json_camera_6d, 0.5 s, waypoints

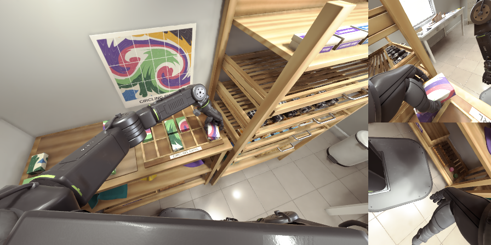R 218 626 750, 32 89 34, -43 -18 89, 81, tips 13 -10 103, 18 89 104, 3 90 105, -11 90 102, -24 88 86. L 137 32 640, -2 80 61, -100 -4 3, 31, tips 13 -10 104, 13 -69 105, 5 -38 53, -9 -35 47, -18 -35 43. Base. Camera 1488, 0 -60 -80
{"right": {"position": [0.218, 0.626, 0.750], "rotation": [-0.846, 0.428, -0.319, -0.427, -0.183, 0.886], "gripper": 0.081, "thumb": [0.013, -0.010, 0.103], "index": [0.018, 0.089, 0.104], "middle": [0.003, 0.090, 0.105], "ring": [-0.011, 0.090, 0.102], "little": [-0.024, 0.088, 0.086]}, "left": {"position": [0.137, 0.032, 0.640], "rotation": [-0.048, 0.604, -0.795, -0.999, -0.045, 0.026], "gripper": 0.031, "thumb": [0.013, -0.010, 0.104], "index": [0.013, -0.069, 0.105], "middle": [0.005, -0.038, 0.053], "ring": [-0.009, -0.035, 0.047], "little": [-0.018, -0.035, 0.043]}, "base": [0.000, 0.000, 0.000]}

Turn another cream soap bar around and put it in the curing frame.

{"right": {"position": [0.219, 0.626, 0.751], "rotation": [-0.846, 0.426, -0.320, -0.427, -0.183, 0.886], "gripper": 0.081, "thumb": [0.013, -0.010, 0.103], "index": [0.018, 0.089, 0.104], "middle": [0.003, 0.090, 0.105], "ring": [-0.011, 0.090, 0.102], "little": [-0.024, 0.088, 0.086]}, "left": {"position": [0.140, 0.031, 0.642], "rotation": [-0.047, 0.603, -0.796, -0.999, -0.046, 0.024], "gripper": 0.016, "thumb": [0.014, -0.027, 0.102], "index": [0.014, -0.053, 0.103], "middle": [0.005, -0.038, 0.053], "ring": [-0.009, -0.035, 0.047], "little": [-0.018, -0.035, 0.043]}, "base": [0.070, -0.113, 0.255]}
